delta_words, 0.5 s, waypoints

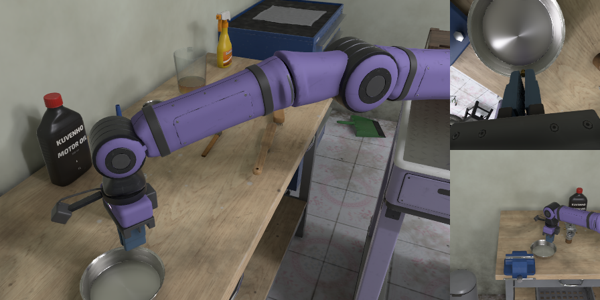R -165 507 496, -1 100 -1, -57 0 82, 6. Camera 622, 0 55 84, 100 1 0

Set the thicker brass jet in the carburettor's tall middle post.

R left 20 up 70 away 90 ccw 30 open 1
